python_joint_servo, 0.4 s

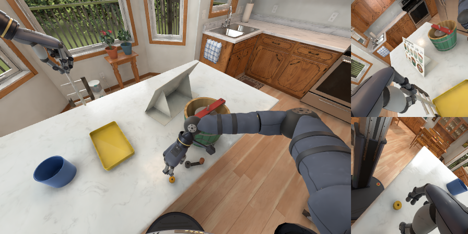R joints 74 30 -102 105 105 -56 -66, 349 -13 87, 0 -1 -100, -65 76 -1, 48, tips 14 15 124, 24 78 125, 6 78 125, -10 40 66, -21 39 60. L joints 97 57 -68 64 107 -90 -41, 595 392 427, 0 0 -100, -60 80 0, 1, tips 16 -37 124, 24 -51 126, 7 -56 125, -10 -43 56, -22 -42 51. Torso joints 875. Base. Head -2 48. Camera 129 -2 665, 67 -2 -74, -4 -100 0
right.servo_j([1.290, 0.515, -1.778, 1.829, 1.839, -0.970, -1.160])
right.gripper.move(0.048)
right.move_thumb(0.014, 0.015, 0.124)
right.move_index(0.024, 0.078, 0.125)
right.move_middle(0.006, 0.078, 0.125)
right.move_ring(-0.010, 0.040, 0.066)
right.move_little(-0.021, 0.039, 0.060)
left.servo_j([1.690, 0.989, -1.180, 1.112, 1.861, -1.566, -0.716])
left.gripper.move(0.001)
left.move_thumb(0.016, -0.037, 0.124)
left.move_index(0.024, -0.051, 0.126)
left.move_middle(0.007, -0.056, 0.125)
left.move_ring(-0.010, -0.043, 0.056)
left.move_little(-0.022, -0.042, 0.051)
torso.move(0.875)
base.move(0.000, 0.000, 0.000)
head.move(-0.037, 0.837)

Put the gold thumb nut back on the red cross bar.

right.servo_j([1.218, 0.392, -1.826, 1.747, 1.818, -1.004, -1.319])
right.move_thumb(0.015, 0.014, 0.124)
right.move_index(0.024, 0.078, 0.126)
right.move_middle(0.006, 0.079, 0.125)
left.servo_j([1.693, 0.988, -1.180, 1.111, 1.861, -1.568, -0.714])
left.gripper.move(0.000)
left.move_thumb(0.016, -0.052, 0.118)
left.move_index(0.023, -0.047, 0.125)
left.move_middle(0.006, -0.044, 0.119)
left.move_ring(-0.011, -0.042, 0.056)
left.move_little(-0.022, -0.042, 0.050)
torso.move(0.874)
